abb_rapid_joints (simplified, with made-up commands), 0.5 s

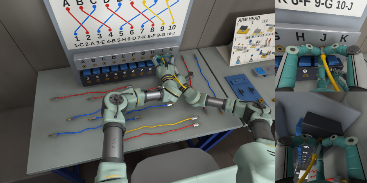R joints 58 43 -85 90 -38 -38 -40, 702 -180 918, 94 34 -4, -11 18 -98, 17, tips 0 -20 130, 12 4 130, -16 6 130. L joints 83 -4 -104 78 21 -92 -103, 700 -129 1044, 99 -11 -2, -8 -81 57, 9, tips 0 15 131, 9 -4 130, -11 -5 131. Torso joints 353. Base. Camera 74 168 1698, 55 -16 -82, -23 -97 3
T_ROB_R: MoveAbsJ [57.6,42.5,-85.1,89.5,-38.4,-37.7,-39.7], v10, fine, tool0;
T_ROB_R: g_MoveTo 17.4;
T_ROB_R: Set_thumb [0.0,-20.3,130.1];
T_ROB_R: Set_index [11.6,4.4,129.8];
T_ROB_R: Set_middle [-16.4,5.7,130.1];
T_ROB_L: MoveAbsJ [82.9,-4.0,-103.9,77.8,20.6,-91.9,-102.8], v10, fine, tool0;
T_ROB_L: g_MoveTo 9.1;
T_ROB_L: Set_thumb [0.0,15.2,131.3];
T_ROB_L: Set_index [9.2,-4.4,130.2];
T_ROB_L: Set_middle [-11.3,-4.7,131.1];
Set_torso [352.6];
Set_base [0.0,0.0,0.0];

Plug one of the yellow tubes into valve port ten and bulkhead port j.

T_ROB_R: MoveAbsJ [56.7,39.5,-84.9,97.6,-15.8,-62.5,-54.0], v80, fine, tool0;
T_ROB_R: g_MoveTo 24.0;
T_ROB_R: Set_thumb [0.0,-20.0,131.6];
T_ROB_R: Set_index [17.1,9.2,131.4];
T_ROB_R: Set_middle [-17.9,8.4,131.7];
T_ROB_L: MoveAbsJ [82.9,-4.1,-104.0,77.6,20.5,-91.8,-102.7], v10, fine, tool0;
T_ROB_L: g_MoveTo 0.0;
T_ROB_L: Set_thumb [0.0,5.2,124.3];
T_ROB_L: Set_index [-2.0,2.4,120.6];
T_ROB_L: Set_middle [4.7,4.3,118.1];
Set_base [0.1,-0.1,0.0];
